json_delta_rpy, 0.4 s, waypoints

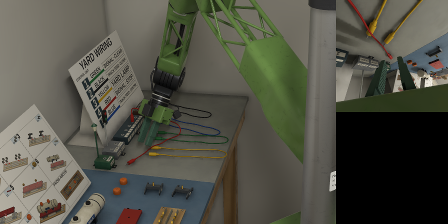R 899 67 55, -14 53 -84, -97 -24 1, 28. Base. Camera -586 689 945, 81 -39 -44, -46 -88 -7

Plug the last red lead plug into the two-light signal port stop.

{"arm": {"position": {"x": 5.9, "y": 28.6, "z": -21.4}, "rotation": {"roll": -0.1, "pitch": -0.2, "yaw": 6.5}, "grip": 0.24}, "base": {"forward": 0.1, "left": 0.1, "turn_left": 0.0}}
